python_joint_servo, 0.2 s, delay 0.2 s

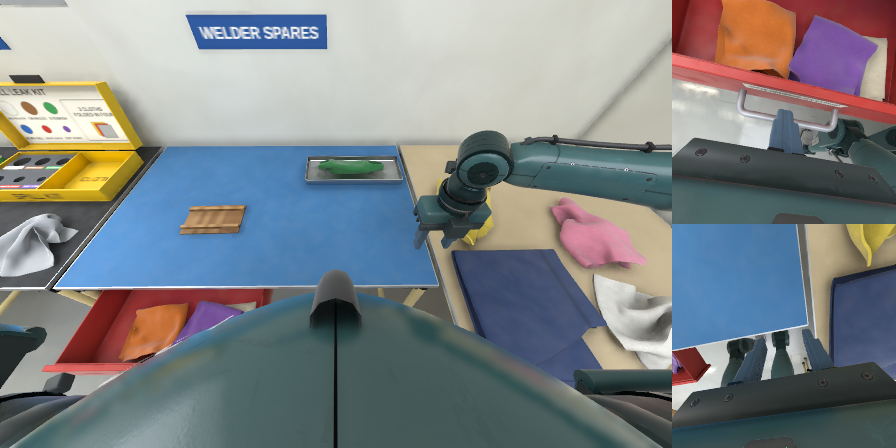R joints 88 56 -97 124 84 -84 67, 370 -205 937, 0 0 -100, 3 -100 0, 50. L joints 55 100 -146 122 -58 -36 133, 122 422 743, 50 0 -87, 0 -100 0, 0. Torso joints 414. Base. Head 0 52. Camera 105 0 1336, 62 0 -78, 0 -100 0
right.servo_j([1.535, 0.974, -1.687, 2.160, 1.469, -1.459, 1.161])
right.gripper.move(0.050)
left.servo_j([0.961, 1.749, -2.552, 2.130, -1.017, -0.635, 2.316])
left.gripper.move(0.000)
torso.move(0.414)
base.move(0.000, 0.000, 0.000)
head.move(-0.001, 0.902)

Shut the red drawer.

left.servo_j([0.965, 1.744, -2.552, 2.129, -1.012, -0.636, 2.313])
